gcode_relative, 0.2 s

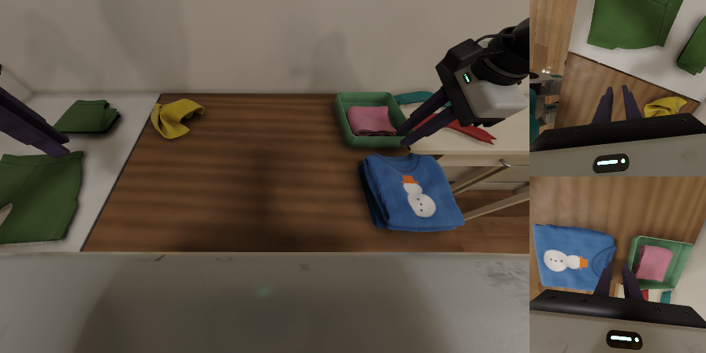R 438 -330 127, 21 0 -98, 98 -1 21, 22. L 363 391 174, 4 0 -100, 87 50 3, 22. Base. Head 0 58. Camera 139 0 424, 53 0 -85, 0 -100 0

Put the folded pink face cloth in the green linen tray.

T1 G91 G1 X7.5 Y0.1 Z0.1 A0.7 B0.7 C-3.8 S22.5
